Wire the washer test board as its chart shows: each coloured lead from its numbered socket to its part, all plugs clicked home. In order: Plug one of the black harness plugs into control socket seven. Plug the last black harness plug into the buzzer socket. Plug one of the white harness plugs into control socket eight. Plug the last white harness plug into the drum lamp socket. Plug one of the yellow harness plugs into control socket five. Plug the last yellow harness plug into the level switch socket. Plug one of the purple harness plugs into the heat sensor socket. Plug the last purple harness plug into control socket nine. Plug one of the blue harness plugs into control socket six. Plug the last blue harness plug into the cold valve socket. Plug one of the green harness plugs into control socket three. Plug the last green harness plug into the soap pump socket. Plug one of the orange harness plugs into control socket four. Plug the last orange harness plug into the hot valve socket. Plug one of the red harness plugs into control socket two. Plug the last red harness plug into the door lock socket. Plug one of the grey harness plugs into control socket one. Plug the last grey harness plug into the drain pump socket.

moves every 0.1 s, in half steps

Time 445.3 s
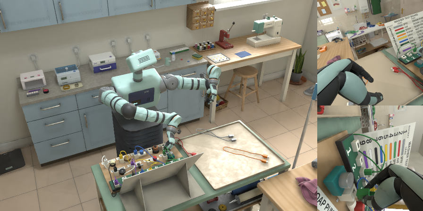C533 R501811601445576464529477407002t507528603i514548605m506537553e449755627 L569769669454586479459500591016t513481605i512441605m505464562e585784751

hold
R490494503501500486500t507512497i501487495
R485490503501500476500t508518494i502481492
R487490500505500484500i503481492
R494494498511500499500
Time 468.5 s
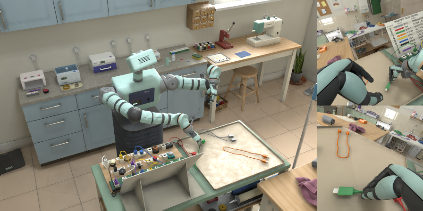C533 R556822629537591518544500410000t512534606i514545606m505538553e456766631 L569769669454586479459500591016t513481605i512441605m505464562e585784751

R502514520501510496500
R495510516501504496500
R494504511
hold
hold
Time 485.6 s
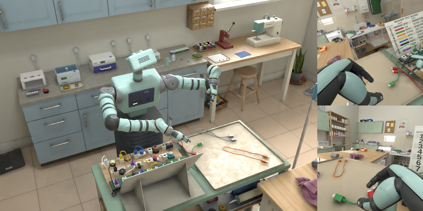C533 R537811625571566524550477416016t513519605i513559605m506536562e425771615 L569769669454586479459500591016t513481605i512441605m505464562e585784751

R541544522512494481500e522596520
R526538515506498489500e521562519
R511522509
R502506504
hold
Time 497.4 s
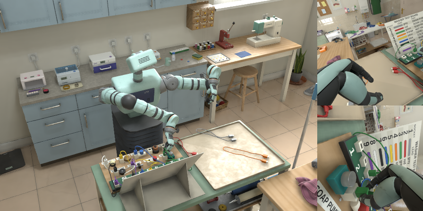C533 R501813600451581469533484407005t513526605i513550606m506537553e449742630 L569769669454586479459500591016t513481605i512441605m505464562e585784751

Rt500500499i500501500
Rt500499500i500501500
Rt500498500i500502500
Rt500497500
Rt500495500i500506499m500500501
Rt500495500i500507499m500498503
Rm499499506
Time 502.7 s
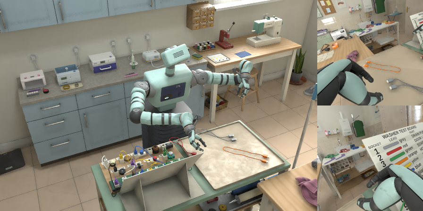C533 R553786578574552458452499413015t513520604i513559605m505536562e459767630 L624769685454586479459500591016t513481605i512441605m505464562e641785767

B508569499
B508569499
B508569499
B508567499
B508563499
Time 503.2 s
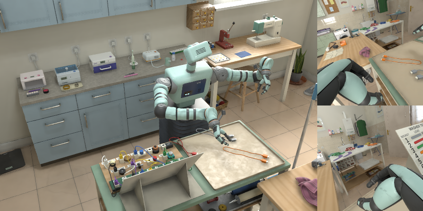C533 R593786590574552458451499413015t513520604i513559605m505536562e495767641 L664769697454586479460500592016t513481605i512441605m505464562e677785778

B507559499
B506556499
B506550499
B505544499
B504538500
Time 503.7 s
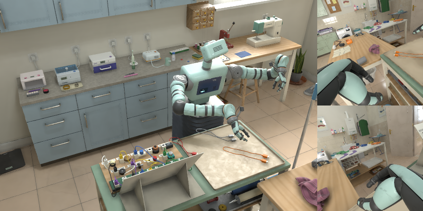C533 R619786598574552458451499413015t513520604i513559605m505536562e523767650 L691769705454586480460500592016t513481605i512441605m505464562e706784786

B504532500
R494496501 B503524499
B502516499
B501508500
hold
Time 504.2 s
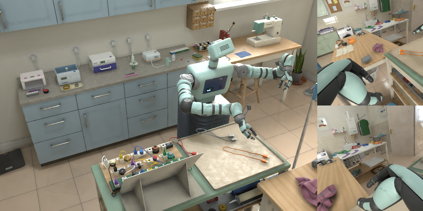C533 R629786601574552457451499413015t513520604i513559605m505536562e534767653 L700769707454586480460500592016t513481605i512441605m505464562e717784789

hold
hold
hold
hold
hold
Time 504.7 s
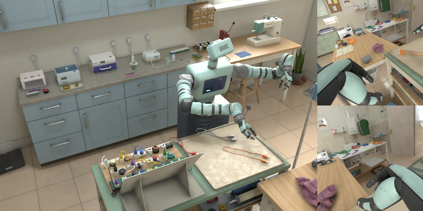C533 R628786600574552458451499413015t513520604i513559605m505536562e534767653 L700769707454586480460500592016t513481605i512441605m505464562e717785789

hold
hold
R500522503
R508552506501498498500e509548502
R514578508501496498500e512572504
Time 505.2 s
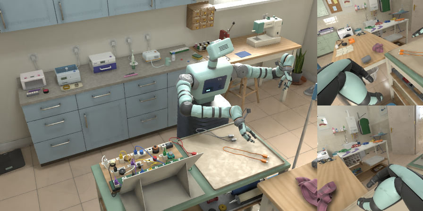C533 R630794601575552459452500412015t513520604i513559605m505536562e535771653 L700769707454586480460500592016t513481605i512441605m505464562e717785789

R516596505500494500500e517590510
R519600502e523602520
R520592497e530598527
R520574493e532576527
R519552492e532550521
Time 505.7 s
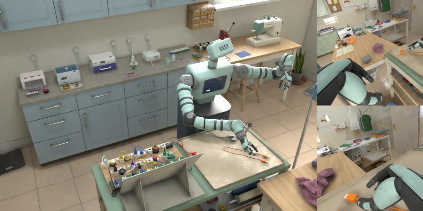C533 R636818600575553461454500411015t513520604i513559605m505536562e541795658 L700769707454586480460500592016t513481605i512441605m505464562e717785789

R511526496e520526513
hold
R498496503501500498500
hold
hold
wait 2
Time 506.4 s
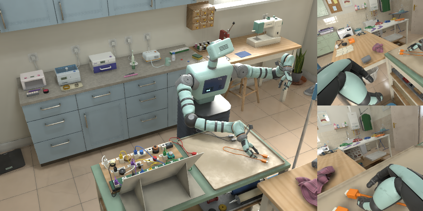C533 R637821600576552461454501411015t513520604i513559605m505536562e544798660 L700769707454586480460500592016t513481605i512441605m505464562e717785789

R499496502
hold
R499496502
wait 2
R504502491498500499500e514510505
R512508484497498500500e526518512
R514512481e529518514
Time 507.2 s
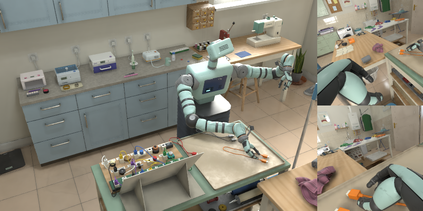C533 R638821598576552461454500411015t513520604i513559605m505536562e546800661 L699769707454586480460500592016t513481605i512441605m505464562e717785789

R514512481498500499500e532516514
R516512485e534516515
R517510490498500499500e535512516
R514506495e529508514
R508504496e523506510
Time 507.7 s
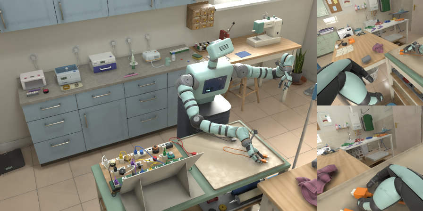C533 R644825594576552461455499411015t513520604i513559605m505536562e554804665 L700769707454586480460500592016t513481605i512441605m505464562e717784789

hold
Rt499500500
Rt499503500i500498500
Rt499507499i500494499m500500498
Rt499505499i500495499m500500497
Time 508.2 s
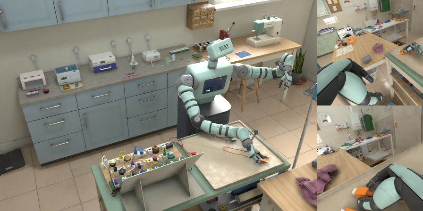C533 R644826593576551461454499411012t514522604i513557605m505536562e555805665 L700769707454586480460500592016t513481605i512441605m505464562e717785789

R499494502t499505499i500496499
R499490502t499504499i500497499m500500497
R497482500t500502500i500498500
R496472502t500502500m500500497
R498466503i500498500
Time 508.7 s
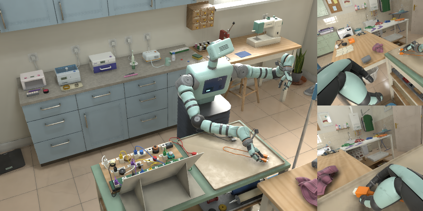C533 R645823593576551461454499411007t513526604i513554604m505536557e555804665 L700769707454586480460500592016t513481605i512441605m505464562e717785789

R499464502t500503499i500497499
R497472500t500504499i500496499m500501499
Rm500501499
Rm500501499
Rt501504499i501496499m500500499
Rm500500499
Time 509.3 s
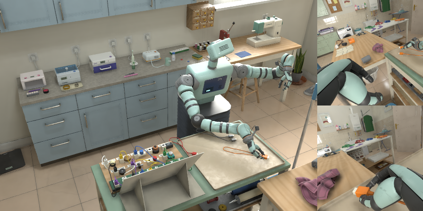C533 R645818593576551461454499411007t513526604i513554604m506537555e555802664 L700769707454586480460500592016t513481605i512441605m505464562e717785789

Rt501505499m500500499
R498492503t500507499i501494499
R498470503t500509498i501491498m500500499
R498444503500498500500t500509497i501490497
R500416507500496503500t501511497i501488497e500462483
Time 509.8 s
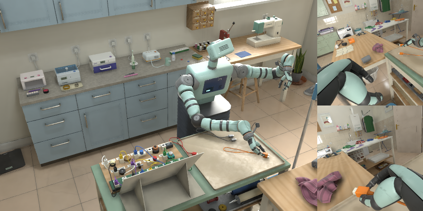C533 R645812593576552461455499411005t513527604i513553605m506537554e555801663 L700769707454586480460500592016t513481605i512441605m505464562e717785789

R503396512502492504500i502488496m500501499e503450480
R507384518502488507500t501513496i502487496e507444480
R509380522503484510500e510438483
R511378526503480510500t502514495i502486495e514432485
R513378530503476512500t502515495e516428489
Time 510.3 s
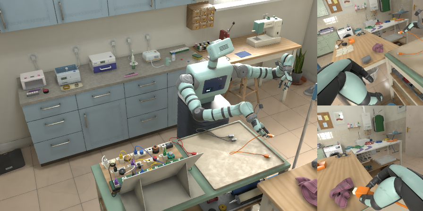C533 R648779599577559474469498405005t513527604i513552605m506538553e556785658 L700769707454586480460500592016t513481605i512441605m505464562e717785789

R517382538502472517500e523424492
R521388546501468518500t502516495i503484495e527422498
R525400556500462520500t502517494i503483494
R531414566499458522500
R534432571496458522500
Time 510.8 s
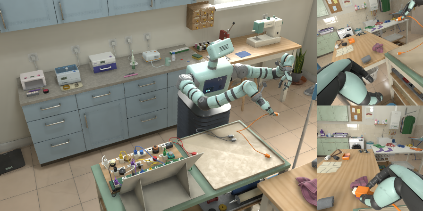C533 R655753615568573499503495400005t513528604i513552605m506538553e563765658 L700769707454586480460500592016t513481605i512441605m505464562e717785789

R534450571493458522500
R536466575492456524500
R537476578490456523500
R537484578487456520500
R537490578487456518500
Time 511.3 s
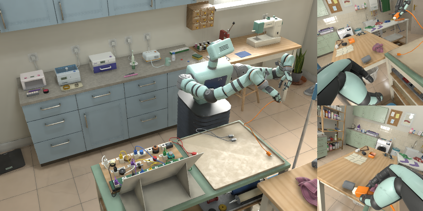C533 R666747636547587515545491411005t513528604i513552605m506538553e573755664 L700769707454586480460500592016t513481605i512441605m505464562e717785789

R538494579485458516500
R537496580482456517500
R537496580481456516500
R537496580480456513500
R535496579480456510500
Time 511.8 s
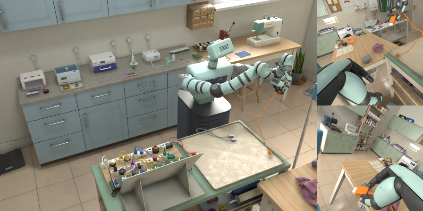C533 R676747656529595515576487436005t513528604i513552605m506538553e584750672 L700769707454586480460500592016t513481605i512441605m505464562e717784789

R534496578478456509500
R530496573480458507500
R528496566481462506500
R520496553483470502500
R514496538487478500500
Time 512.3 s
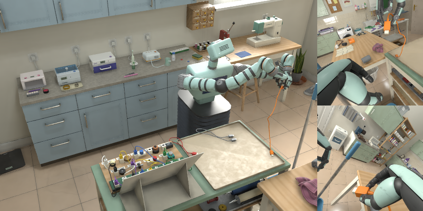C533 R685747675518598504595484473005t513528604i513552605m506538553e592747681 L700769707454586480460500592016t513481605i512441605m505464562e717784789

R504496521496488499500
R497496508498496499500
hold
hold
hold
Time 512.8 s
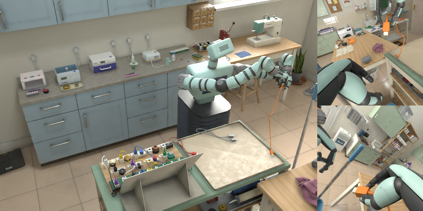C533 R685747676518598503596483477005t513528604i513552605m506538553e593747682 L700769707454586480460500592016t513481605i512441605m505464562e717784789

hold
hold
R494498501
hold
hold
hold
